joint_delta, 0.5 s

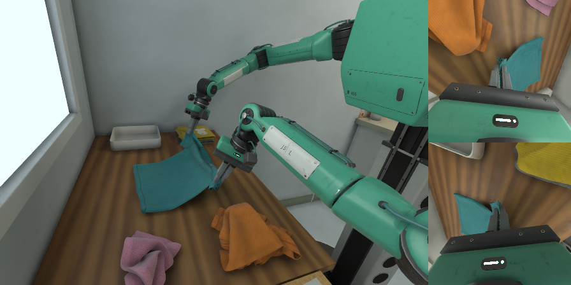R joints 67 60 -92 94 73 -48 90, 632 -352 887, 33 19 -92, -71 -60 -38, 3. L joints 42 21 -66 104 29 -87 142, 555 19 887, 37 -11 -92, 89 -25 38, 4. Torso joints 739. Base. Camera 661 508 1227, -15 -90 -41, -99 13 8

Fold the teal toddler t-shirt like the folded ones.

R479520467544453463546497 L463481476503512461526497 B500500500
